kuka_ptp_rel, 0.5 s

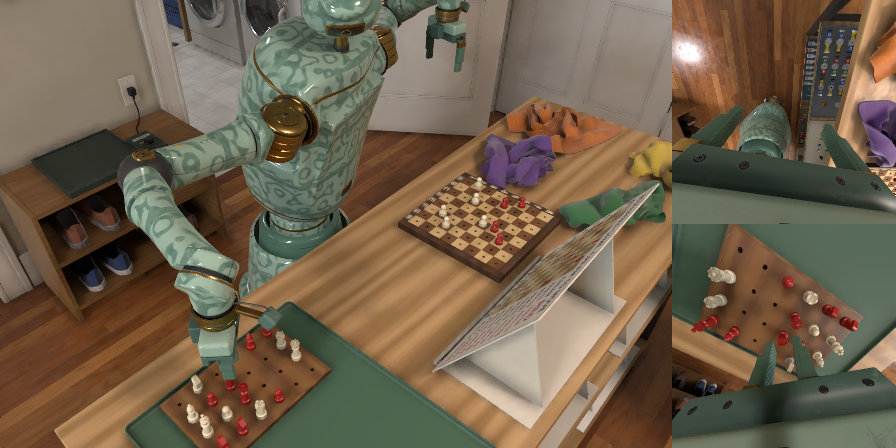R joints 83 112 -68 86 135 -108 -20, 303 -683 868, 0 1 -100, 51 -86 -1, 24. L joints 125 113 -69 140 -136 161 -157, 263 428 947, 1 0 -100, 89 -46 1, 110. Torso joints 153. Base. Camera 742 -1084 1630, -38 67 -64, 88 47 -3

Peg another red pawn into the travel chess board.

R: PTP_REL {A1 0.37, A2 -0.95, A3 -1.27, A4 -9.08, A5 0.04, A6 -0.48, A7 -8.05}
L: PTP_REL {A1 -0.02, A2 0.06, A3 0.05, A4 0.02, A5 0.01, A6 0.01, A7 -0.05}
